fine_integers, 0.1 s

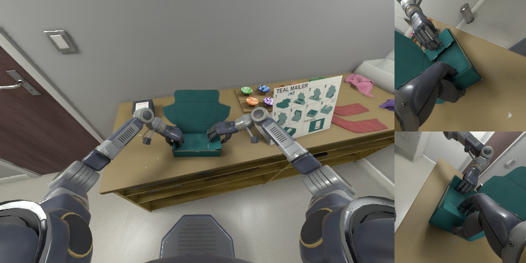R 499 -104 857, 2 28 -96, 5 96 28, 45, tips 15 17 125, 21 77 126, 4 77 125, -13 77 122, -27 79 109. L 495 110 819, 0 0 -100, 1 100 0, 5, tips 13 -35 124, 21 -55 123, 4 -56 124, -12 -59 120, -27 -57 109. Base. Head -1 51. Camera 109 -1 1417, 63 -1 -78, -1 -100 0
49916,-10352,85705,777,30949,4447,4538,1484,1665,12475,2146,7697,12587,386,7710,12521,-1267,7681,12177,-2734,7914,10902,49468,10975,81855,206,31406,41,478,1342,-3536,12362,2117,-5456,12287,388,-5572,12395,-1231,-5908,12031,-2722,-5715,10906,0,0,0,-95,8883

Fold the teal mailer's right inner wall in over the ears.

49891,-10186,84692,243,31326,2150,4458,1473,1694,12473,2149,7618,12569,391,7565,12548,-1269,7665,12174,-2728,7900,10903,49423,10939,81602,247,31422,24,0,1588,-5038,11858,2012,-4658,11984,396,-5439,12344,-1232,-5889,12023,-2714,-5710,10907,-2,1,1,-101,8882
